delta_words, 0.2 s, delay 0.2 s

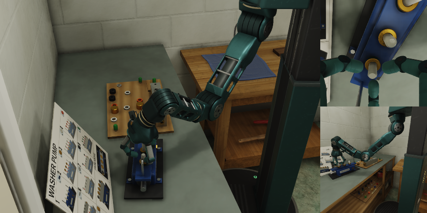R -68 830 886, -1 100 1, 100 1 -9, 34, tips 0 -27 136, 21 12 136, -20 12 135. Base. Camera 934, -1 57 82, 100 2 0

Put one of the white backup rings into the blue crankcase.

R left 21 up 53 away 48 cw 6 open 15t500495501i507505501m492504501 B500500500
